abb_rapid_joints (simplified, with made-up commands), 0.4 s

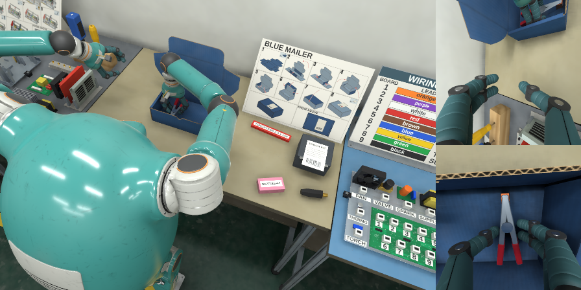R joints 83 12 -66 61 70 -88 -27, 501 60 823, 0 0 -100, -1 100 0, 29, tips 0 -24 146, 12 22 147, -12 23 147. L joints 50 92 -42 129 63 -48 58, 483 277 985, 62 -25 -74, -76 0 -64, 34, tips 0 26 145, 12 -25 147, -12 -25 146. Torso joints 473. Base. Camera -243 -363 1734, 57 17 -80, 36 -93 5
T_ROB_R: MoveAbsJ [83.2,11.9,-66.1,60.8,69.6,-87.6,-27.5], v10, fine, tool0;
T_ROB_R: g_MoveTo 29.4;
T_ROB_R: Set_thumb [0.0,-23.8,145.6];
T_ROB_R: Set_index [11.5,21.9,146.7];
T_ROB_R: Set_middle [-11.5,23.4,146.7];
T_ROB_L: MoveAbsJ [50.0,92.2,-42.5,129.2,63.4,-47.6,58.4], v10, fine, tool0;
T_ROB_L: g_MoveTo 33.8;
T_ROB_L: Set_thumb [0.0,26.1,145.3];
T_ROB_L: Set_index [11.5,-24.7,146.7];
T_ROB_L: Set_middle [-11.5,-24.8,146.4];
Set_torso [472.6];
Set_base [0.0,0.0,0.0];

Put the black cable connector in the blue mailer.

T_ROB_R: MoveAbsJ [86.9,15.4,-64.2,66.5,73.1,-91.5,-19.0], v150, fine, tool0;
T_ROB_R: g_MoveTo 38.6;
T_ROB_R: Set_thumb [0.0,-30.7,145.6];
T_ROB_R: Set_index [11.5,29.9,146.7];
T_ROB_R: Set_middle [-11.5,29.9,146.7];
T_ROB_L: MoveAbsJ [49.9,92.0,-42.6,129.0,63.3,-47.6,58.4], v10, fine, tool0;
T_ROB_L: g_MoveTo 33.9;
T_ROB_L: Set_thumb [0.0,26.3,145.3];
T_ROB_L: Set_index [11.5,-24.6,146.7];
T_ROB_L: Set_middle [-11.5,-25.0,146.2];
Set_base [-0.1,0.0,0.0];
